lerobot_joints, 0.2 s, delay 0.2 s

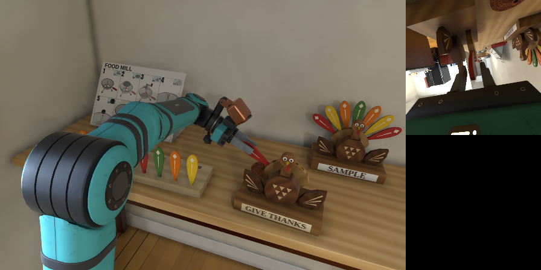R joints -12 9 97 -65 91 108, 742 -59 159, 6 -92 -39, 100 7 0, 30. Camera -8 -260 606, 79 39 -48, 46 -89 4
{"j1.pos": -12.3, "j2.pos": 9.3, "j3.pos": 96.9, "j4.pos": -65.4, "j5.pos": 91.0, "j6.pos": 108.4, "grip.pos": 27}

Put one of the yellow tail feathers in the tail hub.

{"j1.pos": -15.3, "j2.pos": 9.3, "j3.pos": 93.6, "j4.pos": -63.1, "j5.pos": 94.5, "j6.pos": 106.8, "grip.pos": 27}
